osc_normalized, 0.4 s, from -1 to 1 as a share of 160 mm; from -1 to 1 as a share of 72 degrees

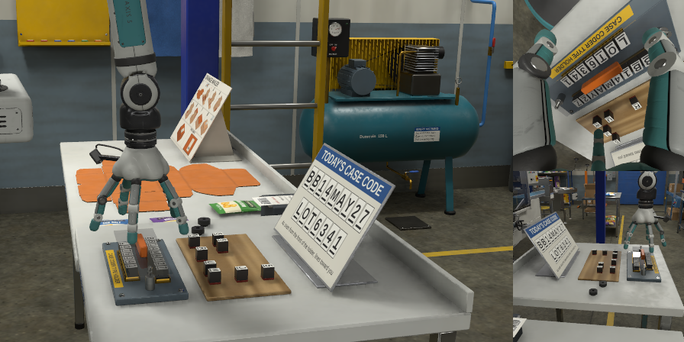R 363 -45 100, 0 0 -100, 100 -10 0, 158, tips 0 -89 147, 86 -28 146, 52 72 148, -52 72 148, -86 -28 147. Base. Camera 58 -1438 563, 35 90 -25, 93 -35 2

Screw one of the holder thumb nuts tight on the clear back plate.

[0.019, 0.021, 0.014, 0.000, 0.001, 0.028, -0.97, 0.000, 0.050, -0.006, -0.028, 0.012, -0.001, -0.013, -0.028, -0.006, 0.013, -0.021, -0.006, 0.023, 0.006, -0.007, 0.000, 0.000, 0.000]
